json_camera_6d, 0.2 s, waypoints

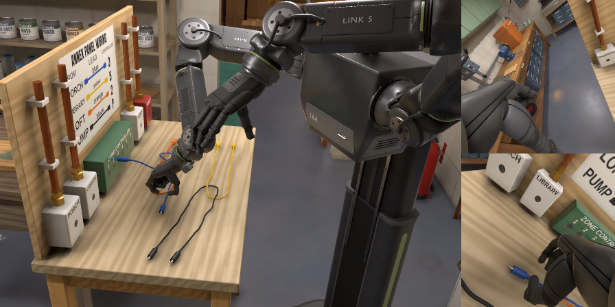R -184 115 1224, -2 90 44, -98 -11 18, 13, tips 14 21 91, 14 58 91, 5 37 62, -8 34 55, -18 34 49. L -12 -25 737, -4 88 48, 91 -17 39, 81, tips 13 10 103, 18 -89 104, 3 -90 105, -11 -90 102, -24 -88 86. Base. Camera 735, 4 -88 -47
{"right": {"position": [-0.184, 0.115, 1.224], "rotation": [-0.211, 0.426, -0.880, -0.977, -0.112, 0.180], "gripper": 0.013, "thumb": [0.014, 0.021, 0.091], "index": [0.014, 0.058, 0.091], "middle": [0.005, 0.037, 0.062], "ring": [-0.008, 0.034, 0.055], "little": [-0.018, 0.034, 0.049]}, "left": {"position": [-0.012, -0.025, 0.737], "rotation": [-0.421, -0.446, 0.790, 0.906, -0.169, 0.387], "gripper": 0.081, "thumb": [0.013, 0.010, 0.103], "index": [0.018, -0.089, 0.104], "middle": [0.003, -0.090, 0.105], "ring": [-0.011, -0.090, 0.102], "little": [-0.024, -0.088, 0.086]}, "base": [0.000, 0.000, 0.000]}

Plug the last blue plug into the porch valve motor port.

{"right": {"position": [-0.189, 0.117, 1.226], "rotation": [-0.068, 0.366, -0.928, -0.997, -0.069, 0.046], "gripper": 0.014, "thumb": [0.014, 0.021, 0.091], "index": [0.014, 0.058, 0.091], "middle": [0.005, 0.036, 0.062], "ring": [-0.008, 0.034, 0.055], "little": [-0.018, 0.034, 0.048]}, "left": {"position": [-0.012, -0.025, 0.738], "rotation": [-0.421, -0.445, 0.791, 0.906, -0.168, 0.388], "gripper": 0.081, "thumb": [0.013, 0.010, 0.103], "index": [0.018, -0.089, 0.104], "middle": [0.003, -0.090, 0.105], "ring": [-0.011, -0.090, 0.102], "little": [-0.024, -0.088, 0.086]}, "base": [0.000, 0.000, 0.001]}
